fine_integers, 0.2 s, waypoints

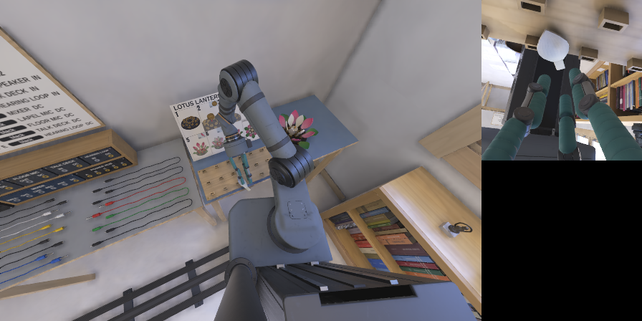R 289 114 51, -69 -26 -67, 72 -36 -60, 30. Base. Head -4 61. Camera 6 164 759, 48 -3 -88, -7 -100 0
28928,11448,5116,-21333,-16219,11369,2967,0,0,0,-703,10656

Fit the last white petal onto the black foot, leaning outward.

28708,11459,4969,-21374,-16189,11283,2970,-4,-4,0,-726,10647
